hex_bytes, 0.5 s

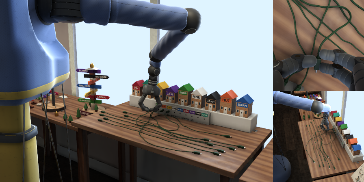R 77 589 1804, -12 99 4, -99 -12 7, 4, tips 0 -15 159, 15 10 160, -15 12 160. Base. Camera 649, 0 25 97, 100 0 0

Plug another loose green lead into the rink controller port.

85132D82578B743D6EFFF80081F7E98007E67EF8007E17F3800800800
